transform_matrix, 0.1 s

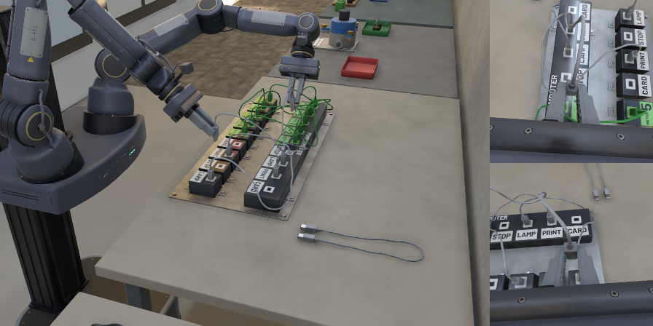R 453 12 189, 77 -1 -64, 0 -100 0, 15. L 606 267 187, 0 -65 -76, -100 0 0, 13. Base. Camera 899 -1043 754, -28 82 -50, 95 32 0
right matrix: 0.644 -0.004 0.765 0.453 0.001 -1.000 -0.005 0.012 0.765 0.004 -0.644 0.189; gripper: 0.015
left matrix: 0.003 -1.000 -0.001 0.606 -0.764 -0.002 -0.645 0.267 0.645 0.003 -0.764 0.187; gripper: 0.013
base: 0.000 0.000 0.000

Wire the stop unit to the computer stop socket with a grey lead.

right matrix: 0.639 -0.004 0.769 0.447 -0.002 -1.000 -0.004 0.049 0.769 0.001 -0.639 0.145; gripper: 0.000
left matrix: -0.003 -1.000 0.008 0.613 -0.760 -0.003 -0.650 0.230 0.650 -0.008 -0.760 0.144; gripper: 0.000
